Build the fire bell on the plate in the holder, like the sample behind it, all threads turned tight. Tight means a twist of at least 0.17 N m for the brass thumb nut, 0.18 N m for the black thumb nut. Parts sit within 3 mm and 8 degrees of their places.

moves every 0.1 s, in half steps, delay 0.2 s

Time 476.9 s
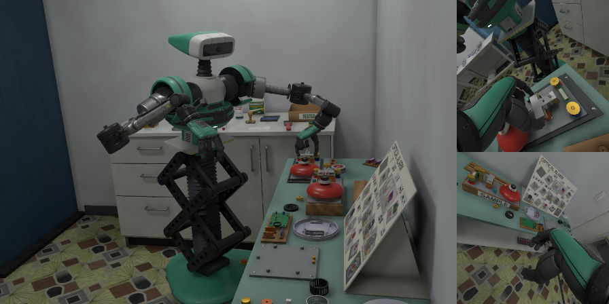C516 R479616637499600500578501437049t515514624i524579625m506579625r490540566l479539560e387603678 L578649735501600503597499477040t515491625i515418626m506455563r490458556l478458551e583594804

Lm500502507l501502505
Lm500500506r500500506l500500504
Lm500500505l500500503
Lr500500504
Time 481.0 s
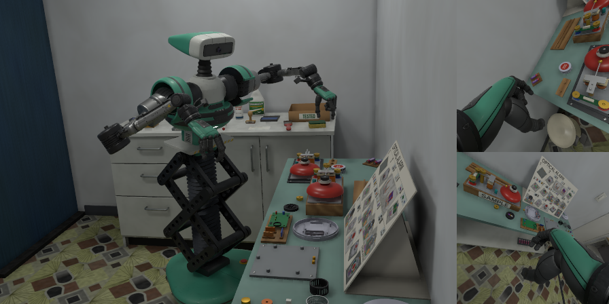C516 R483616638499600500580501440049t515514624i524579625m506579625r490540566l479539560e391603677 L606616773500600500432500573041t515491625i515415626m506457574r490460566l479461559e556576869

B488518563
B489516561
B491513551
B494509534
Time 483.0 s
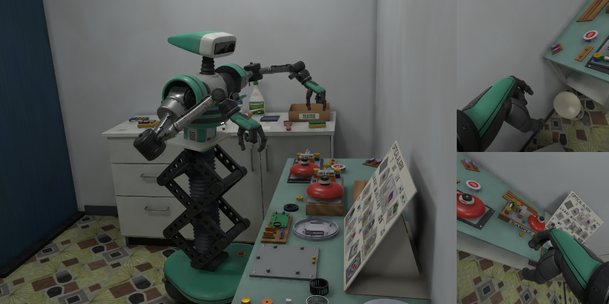C516 R516616658499600500591500460049t515514624i524579625m506579625r490540566l479539560e423613675 L604616817500600500417500555041t515491625i515415626m506457574r490460566l479461559e533576899

hold
R520514492500520500500t500504500i500497500m500498500
R542530484500542500500t500505500i500495500m500492500
R558542478500556500500t500505500m500494500e535474473
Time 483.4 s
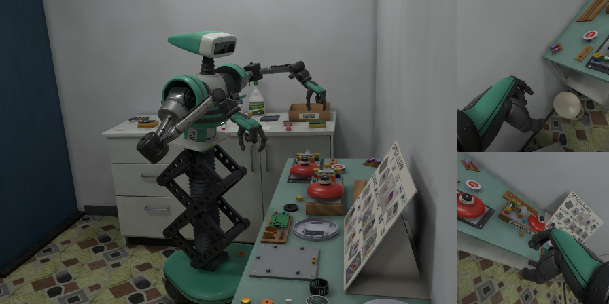C516 R516616657499600500591501459049t515514624i524579625m506579625r490540566l479539560e424614676 L604616817500600500417500555041t515491625i515415626m506457574r490460566l479461559e533576899

R562544476500562500500t500504500i500495500e557490476
R564546475498566499500t500504500i500496500m500497500e580514484
R565546474498566499500i500496500
R566548477498566499500t500503500
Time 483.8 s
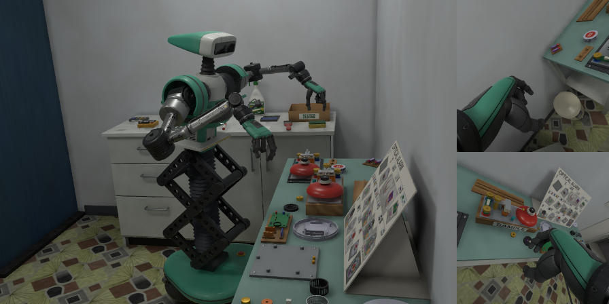C516 R527624653498600500568501427037t515520624i524572625m506572625r490540566l479539560e431610671 L604616817500600500417500555041t515491625i515415626m506457574r490460566l479461559e533576899

R566546477498564499500i499499500
R566546477498564499500t500508499i499496500m500497500r500500498l500500498
R566546477498564499500t499500500i499500500m500501500r500501500l500499500
R565548478498566499500t500507499i500496499m500497499r500500499l500500499
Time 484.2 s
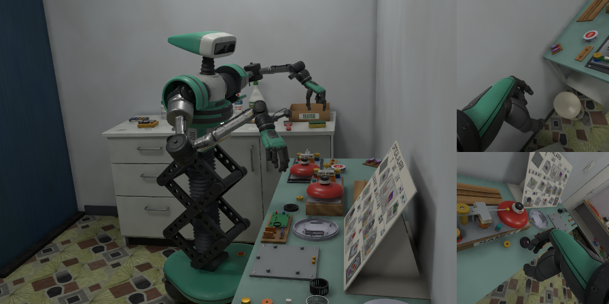C516 R542635647499600500523501403030t516524624i523569625m506569625r490540566l479539559e457619673 L604616817500600500417500555041t515491625i515415626m506457574r490460566l479461559e533576899

R562548479500562500500t500498501i501502501m500501501r500500501l500500501
R546548485500546500500i501502501m500500501
R526546491498528499500
R511530495498512499500
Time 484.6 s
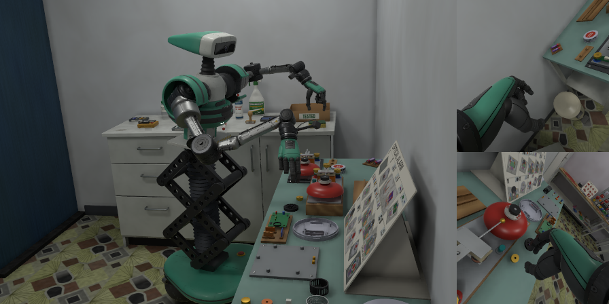C516 R554645643499600501482501402028t515526624i524569626m506569625r490540566l479539560e477620680 L605616817500600500417500555041t515491625i515415626m506457574r490460566l479461559e533576899

hold
hold
hold
R499520502
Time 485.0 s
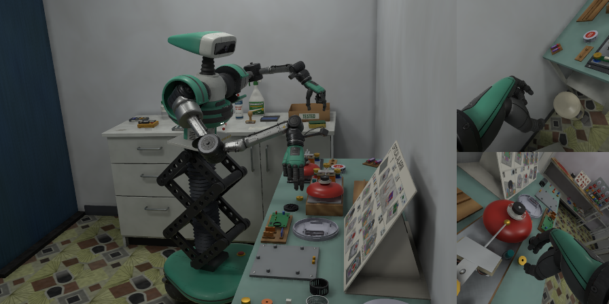C516 R555649643499600500477500403029t515525625i524570626m506569625r490540566l479539560e479621682 L604616817500600500417500555041t515491625i515415626m506457574r490460566l479461559e533576899

R499538502
R500548500
R500542500
R500534500
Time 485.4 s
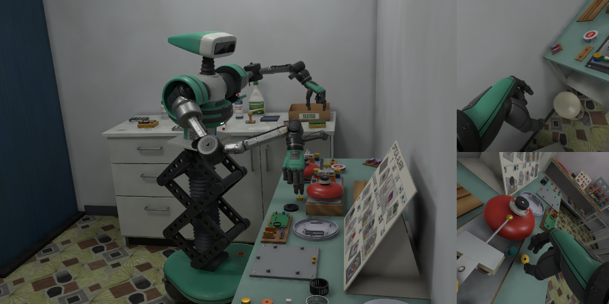C516 R555655643499600500477500403029t515525625i524570626m506569625r490540566l479539560e478623683 L604616817500600500417500555041t515491625i515415626m506457574r490460566l479461559e533576899

R499522502
R499512502
hold
hold
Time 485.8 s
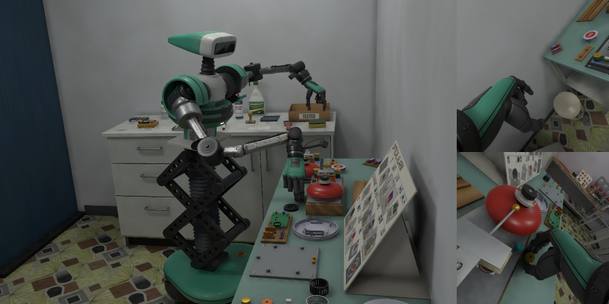C516 R555660643499600500477500403029t515525625i524570626m506569625r490540566l479539560e478624684 L605616817500600500417500555041t515491625i515415626m506457574r490460566l479461559e533576899

Rt500503500i500495500m500497500
Rt500509500i500490500m500491500
Rt500503499i499497499m500499499
Rt500507499i499496499m500497499r500500499l500500499
Rt501510497i499495498m500496498r500500497l501500497
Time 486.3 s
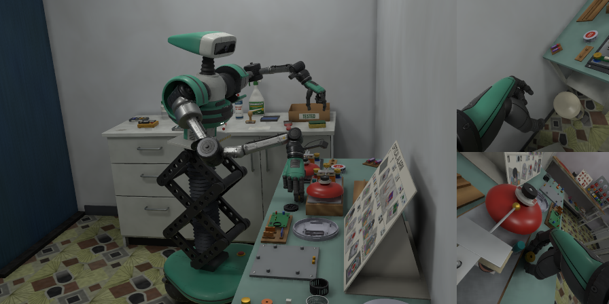C516 R555660643499600500477500403020t515529625i524564626m506564626r490540566l479539560e478624684 L604616817500600500417500555041t515491625i515415626m506457574r490460566l479461559e533576899

Rt501512497i499493498
Rr500500497
Rr500500497l501500497
Rm500495498
